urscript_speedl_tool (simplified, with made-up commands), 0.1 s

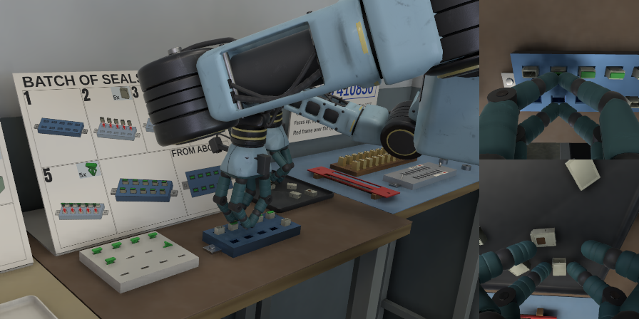R 99 374 1169, 10 99 12, -76 0 65, 37, tips 19 -26 111, 19 27 111, -19 16 131, -19 -16 131. L 31 348 852, 0 100 0, 73 0 68, 0, tips 19 6 131, 19 -8 131, -19 -5 130, -19 5 130. Base. Camera 394, 2 27 96, 100 -8 0

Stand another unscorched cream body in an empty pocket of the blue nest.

right: speedl(in_tool([0.000, 0.000, 0.000, 0.00, 0.00, 0.00]), a=5)
right: rq_move(172)
right: set_thumb([0.000, 0.000, 0.000])
right: set_index([0.000, 0.000, 0.000])
right: set_middle([0.000, 0.000, 0.000])
right: set_ring([0.000, 0.000, 0.000])
left: speedl(in_tool([0.000, 0.000, 0.000, 0.00, 0.00, 0.00]), a=5)
left: rq_move(255)
left: set_thumb([0.000, 0.000, 0.000])
left: set_index([0.000, 0.000, 0.000])
left: set_middle([0.000, 0.000, 0.000])
left: set_ring([0.000, 0.000, 0.000])
set_base([0.000, 0.000, 0.00])
